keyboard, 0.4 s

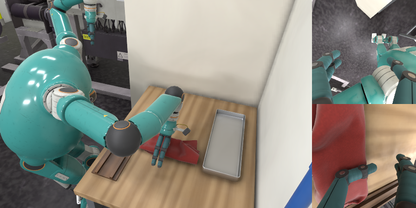R 35 695 599, -15 91 -38, -32 -41 -85, 46, tips 0 17 127, 12 80 144, -12 80 144. L -345 482 1230, -9 99 -3, 25 -1 -97, 106, tips 0 62 145, 12 -61 146, -12 -61 146. Base. Camera 1583, 1 60 80, 100 -1 0

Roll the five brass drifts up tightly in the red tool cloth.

R> d12 w29 z2
